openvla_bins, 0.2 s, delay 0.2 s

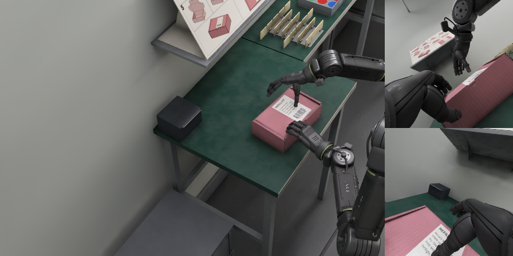R 311 -99 1804, -28 82 49, -91 -39 14, 81, tips 11 -9 103, 18 89 104, 3 90 105, -11 90 102, -23 87 86. L 351 17 1746, -41 -1 91, 49 84 23, 43, tips 13 -11 105, 17 -67 105, 3 -68 105, -10 -68 102, -23 -70 92. Base. Camera 2234, -8 -65 -76

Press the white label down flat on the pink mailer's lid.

131 133 132 128 128 128 255 128 128 128 128 128 128 128 128 128 128 128 128 128 128 128 129 134 134 128 128 128 140 128 128 128 128 128 128 128 128 128 128 128 128 128 128 128 128 128 128
